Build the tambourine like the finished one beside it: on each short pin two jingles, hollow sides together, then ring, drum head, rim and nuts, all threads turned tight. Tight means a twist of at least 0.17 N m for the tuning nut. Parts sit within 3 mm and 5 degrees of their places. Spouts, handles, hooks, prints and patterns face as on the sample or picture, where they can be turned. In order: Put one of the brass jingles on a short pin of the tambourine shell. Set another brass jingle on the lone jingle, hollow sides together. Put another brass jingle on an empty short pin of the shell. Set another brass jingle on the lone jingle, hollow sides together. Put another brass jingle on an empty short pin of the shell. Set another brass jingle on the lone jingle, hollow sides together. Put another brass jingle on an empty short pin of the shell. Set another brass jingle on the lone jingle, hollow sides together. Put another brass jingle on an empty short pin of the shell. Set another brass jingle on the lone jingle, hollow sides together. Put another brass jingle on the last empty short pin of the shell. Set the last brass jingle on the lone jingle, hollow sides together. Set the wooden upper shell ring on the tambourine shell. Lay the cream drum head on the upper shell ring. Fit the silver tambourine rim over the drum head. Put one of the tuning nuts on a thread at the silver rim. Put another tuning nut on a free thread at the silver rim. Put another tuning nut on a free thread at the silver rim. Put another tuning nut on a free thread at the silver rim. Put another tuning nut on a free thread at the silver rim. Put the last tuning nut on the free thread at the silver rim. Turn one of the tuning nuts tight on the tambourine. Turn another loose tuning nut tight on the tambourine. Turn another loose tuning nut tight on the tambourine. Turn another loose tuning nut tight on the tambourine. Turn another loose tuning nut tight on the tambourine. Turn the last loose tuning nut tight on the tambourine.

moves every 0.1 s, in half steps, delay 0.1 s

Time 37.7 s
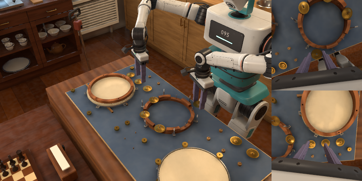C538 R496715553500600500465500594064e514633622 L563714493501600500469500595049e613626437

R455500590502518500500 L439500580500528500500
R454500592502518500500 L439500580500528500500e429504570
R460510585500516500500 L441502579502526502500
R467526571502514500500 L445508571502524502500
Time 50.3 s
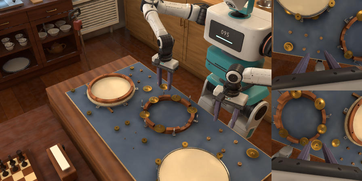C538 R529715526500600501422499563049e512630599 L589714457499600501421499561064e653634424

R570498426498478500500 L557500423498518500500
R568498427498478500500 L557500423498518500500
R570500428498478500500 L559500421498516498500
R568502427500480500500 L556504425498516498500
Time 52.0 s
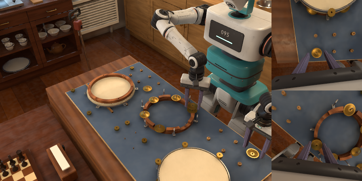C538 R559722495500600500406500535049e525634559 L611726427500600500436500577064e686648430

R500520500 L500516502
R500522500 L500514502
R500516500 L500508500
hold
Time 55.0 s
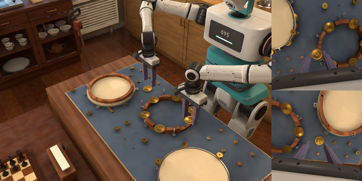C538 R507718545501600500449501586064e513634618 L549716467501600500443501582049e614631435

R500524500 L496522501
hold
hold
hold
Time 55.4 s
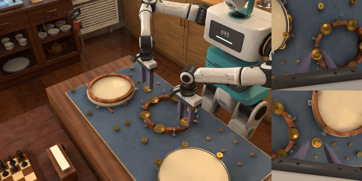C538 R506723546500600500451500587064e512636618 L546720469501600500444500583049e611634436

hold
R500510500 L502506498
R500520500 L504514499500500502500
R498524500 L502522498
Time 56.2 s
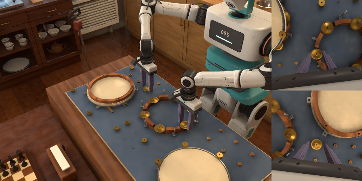C538 R505729546500600499451500587064e512638618 L547726468500600500444500583049e611635436

hold
hold
R500498500500500500480 L500500500500500500510
L500500500500500500509
hold
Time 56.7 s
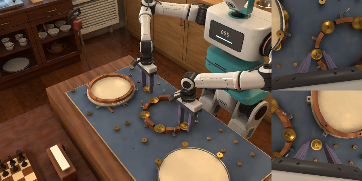C538 R505730546500600500451500587064e512639617 L547728468500600500444500583049e610637436

hold
hold
hold
R500496500500500500494 L500496500
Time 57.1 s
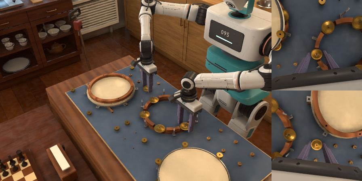C538 R505730546500600500451500587049e512639617 L547728468500600500444500583058e610637436

R500472498 L500482500
R503446495e505472503 L500464500
R514430476e504464484 L503446495
R528432451500498500500e500464463 L511436486500496500506
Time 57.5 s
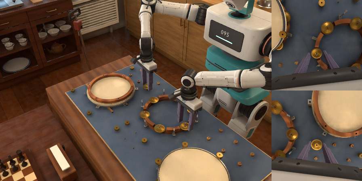C538 R506724545500600499451500587049e512636618 L547724468500600500443500582058e611635435

R537456426 L526450467500490500500
R545484412500498500500 L540472450500484500500
R548498406500496500500 L548486441500482498500
R548500406 L549490439500480498500
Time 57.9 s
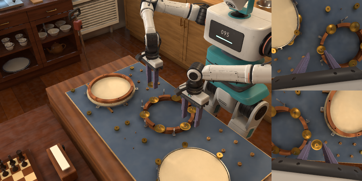C538 R513714531500600500450500586049e512631605 L552713462499600500438500578064e620630432

R548500406498498500500e512496404 L549492439500480498500e562496479
R548500406498498500500e518496406 L549492439500480500500e564496482
R548500406498496500500e523502407 L549490439500480500500
R551500405 L549490437500482500500
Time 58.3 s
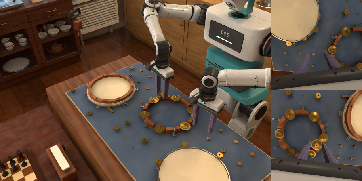C538 R524714511500600500448500585049e514630583 L563711449500600500427499568064e634630427

R548500406498496500500 L547492437500482498500
R548498406 L547492439498480498500
R548500406500498502500 L549492439498480500500
R546500406500496502500 L548492441500482500500e554504498
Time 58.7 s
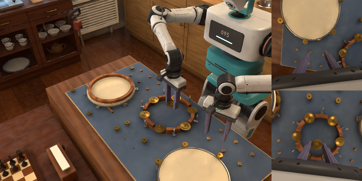C538 R535714490501600500446500584049e522633563 L573709435500600500418500557064e647632424

R545504410 L543492448500484500500
R541510421 L535492457498486500500
R526522450498498502500 L524496468498490498500
R510530476 L515498481500494498500
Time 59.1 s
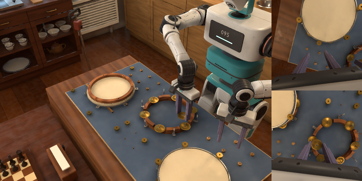C538 R545715471500600501444499583049e536638545 L583708424499600500411499546064e658634424

R499522494 L506500491500496500500
R498508500
hold
L500500500
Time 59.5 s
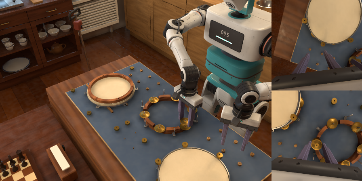C538 R546720468500600500443500583049e538640542 L585708421499600500410499543064e660635424

hold
hold
R500506500
R500514498
R500518498
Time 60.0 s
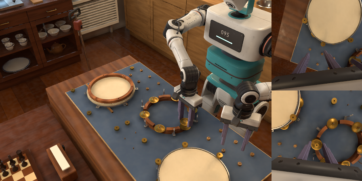C538 R546721468500600500444500583049e538641542 L585708421500600500410500543064e660635424

R500520500
R500522500
R500522500500500500510
R500514500500500500509
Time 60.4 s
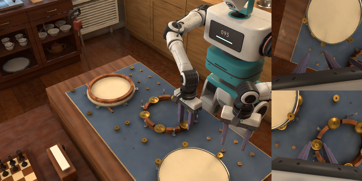C538 R546725468500600500444500583049e538643542 L585708421500600500410500543064e660635424

R500506500
hold
hold
hold
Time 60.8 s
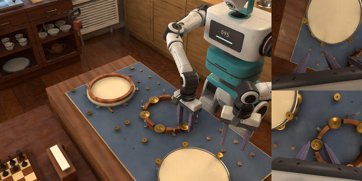C538 R546726468500600500443500583058e539644542 L585708421500600500410500543064e660635424

R500494500
R500472500
R497450505
R482442527
R466448550500500498506
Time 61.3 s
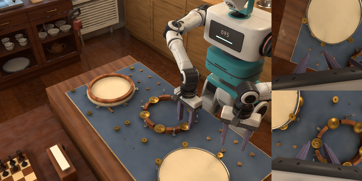C538 R546721469500600500443500583058e538641542 L585708421500600500410500543064e660634424

R453464569e446460566
R449482581
R446488584
R444490584
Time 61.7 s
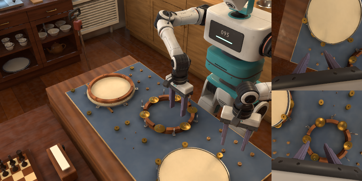C538 R537713482500600499444501583064e527633556 L585708421500600500410500543064e660635424

R444490584
R444490584
R444490584
R446490582
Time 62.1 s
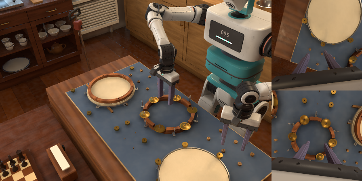C538 R525710500500600499443501582064e517631575 L585708421499600500410500543064e660635424

R449490579e485488576
R453490571
R465494554
R477498536
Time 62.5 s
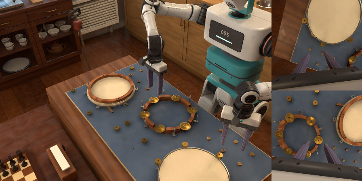C538 R513708517501600499444501583064e513629592 L585707421499600500410499543064e660634424

R488500516
hold
R500500500
hold
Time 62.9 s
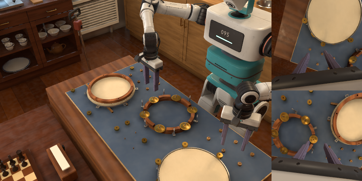C538 R510708522501600500443501582064e512629596 L585708421500600500410500543064e660634424

hold
B500500495
B501500481
B502500463
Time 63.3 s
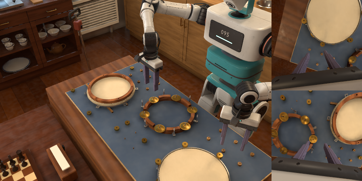C538 R510708523500600500444500583064e513629597 L583708422499600500410500544064e659634424

R497500503 B503500449
L498500502 B504500443
L498500502 B504500447
B502500460
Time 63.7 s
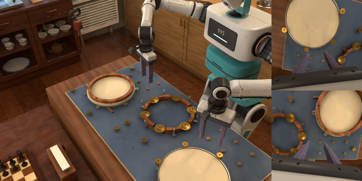C538 R505708542500600500458500591064e518629612 L562708430500600500418500557064e640634421

B501500478
R502500498 L504498499
R501500496 L505500497
hold
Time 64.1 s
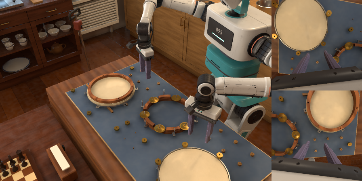C538 R504708548501600500463500593064e522629621 L554707434500600500422500562064e628634420

hold
hold
R488502506500502500460 L475502519498506502460
R476502513500504500460 L450504538495512505460
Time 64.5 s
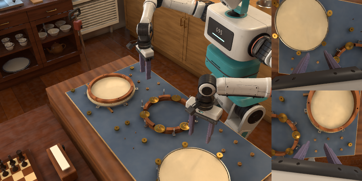C538 R503708548501600500463500593064e522629620 L554708434499600500422500562064e629634420

R462506524500506500460 L428504553492516506460
R454506529500506500500 L416504563490520508500
R448506531500508500460 L411504568491522510500
R445506533500508500474 L411506568491520512500e420484537
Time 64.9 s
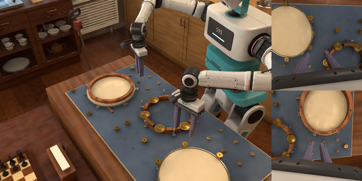C538 R495709553501600500467500594024e522631622 L538709446495600494431501572056e614631424

R445506533500508502500 L411506568493520513460e423486542
R446506531500508502500 L411504568493522511476
R446506531500508502500 L411504568493522511500
R446506531500508500500 L409504567493522513500
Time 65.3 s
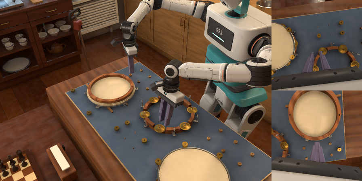C538 R483710560501600500473501596000e522633624 L518710461486598490443500582024e596629433

R445506533502508500500 L411506568493522513500
R445506533502508500500 L409506567495520513500
R445508533500508502500 L409504567495520513500
R446508531500508502500 L409504567494522515500
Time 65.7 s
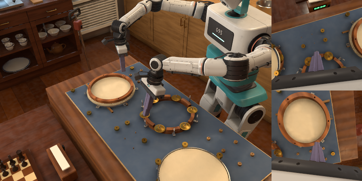C538 R471711567501600500479500598000e521636623 L498711475476596488457500590000e581631445

R446506531500506502500 L410504570494522515500e452514567
R446506531502506502500 L409504567496522516500e453518571
R448508531502508500500 L409506567497522514500
R451508528500508500500 L409506567497522514500
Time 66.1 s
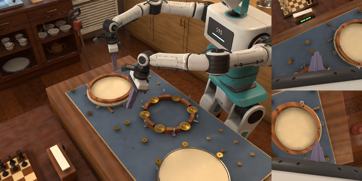C538 R459713574500600500484500599000e520639619 L479712490465593490472500596000e569635461

R460512524500506502500 L412506564496520516500
R469516520502504502500 L419506557497518514500
R481518510 L442514540500514510500
R491516502 L466520521501508506500
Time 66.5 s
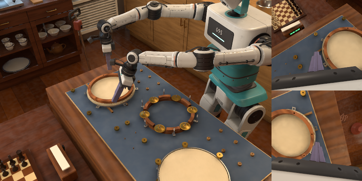C538 R451716579500600500488500599000e519643612 L461714504456589494486500599000e561643480

R498510500 L485514505
R500502500
L498500500500500502500
hold
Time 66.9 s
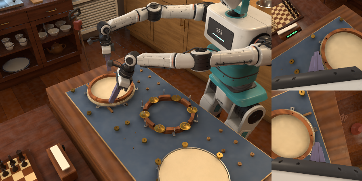C538 R451718579500600500488500599000e519645610 L458716506454589495489500599000e560648485

hold
hold
R500516500500502500500 L500516502
R502532500 L499532506
R501530494500502500500 L497530514
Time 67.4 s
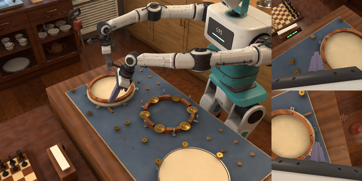C538 R451719579500600500489500599000e519645610 L458717506453588495489500599000e560648486

R500516490 L496516516
R501504486 L499506514
R503500488 L500500510
R501488494 L501486506
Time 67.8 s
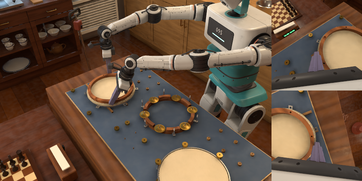C538 R451723577500600500490500599000e519647609 L457722509453588495489500599000e559651489

R504472493 L503472505500502500500
R519456482498498500500 L518456494500500500500
R536452467498496500500 L541452481
R556466451498496500500e505460532 L563466467502498500500
